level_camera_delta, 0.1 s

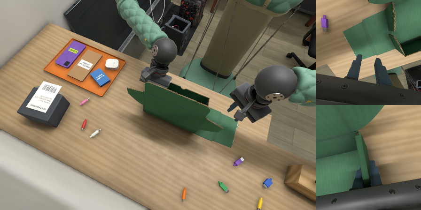R 2 655 327, -23 85 -47, -91 -2 41, 9. L 302 562 231, -1 100 1, -50 -2 86, 30. Base. Camera 677, 5 91 42, 100 -6 0

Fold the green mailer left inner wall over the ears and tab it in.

R499504499499500502498 L506515493501481502508 B500500500
